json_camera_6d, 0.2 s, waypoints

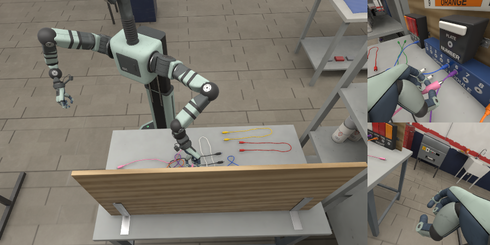R -686 -104 1452, 44 61 67, -23 79 -57, 10, tips 14 24 91, 15 55 92, 5 37 63, -9 34 56. L 44 237 1234, -15 95 26, -99 -15 0, 2, tips 15 -28 90, 16 -48 92, 5 -38 53, -8 -37 47. Base. Camera 1247, -3 -59 -81
{"right": {"position": [-0.686, -0.104, 1.452], "rotation": [0.868, -0.091, -0.487, -0.235, 0.791, -0.566], "gripper": 0.010, "thumb": [0.014, 0.024, 0.091], "index": [0.015, 0.055, 0.092], "middle": [0.005, 0.037, 0.063], "ring": [-0.009, 0.034, 0.056]}, "left": {"position": [0.044, 0.237, 1.234], "rotation": [-0.036, 0.256, -0.966, -0.988, -0.154, -0.004], "gripper": 0.002, "thumb": [0.015, -0.028, 0.090], "index": [0.016, -0.048, 0.092], "middle": [0.005, -0.038, 0.053], "ring": [-0.008, -0.037, 0.047]}, "base": [0.000, 0.000, 0.000]}

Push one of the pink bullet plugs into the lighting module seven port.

{"right": {"position": [-0.686, -0.104, 1.452], "rotation": [0.868, -0.092, -0.488, -0.234, 0.790, -0.566], "gripper": 0.010, "thumb": [0.014, 0.023, 0.090], "index": [0.015, 0.055, 0.092], "middle": [0.005, 0.036, 0.063], "ring": [-0.009, 0.034, 0.056]}, "left": {"position": [0.045, 0.268, 1.245], "rotation": [0.064, 0.310, -0.949, -0.997, -0.026, -0.075], "gripper": 0.000, "thumb": [0.018, -0.047, 0.079], "index": [0.019, -0.030, 0.079], "middle": [0.006, -0.038, 0.053], "ring": [-0.008, -0.037, 0.047]}, "base": [0.000, 0.000, 0.000]}
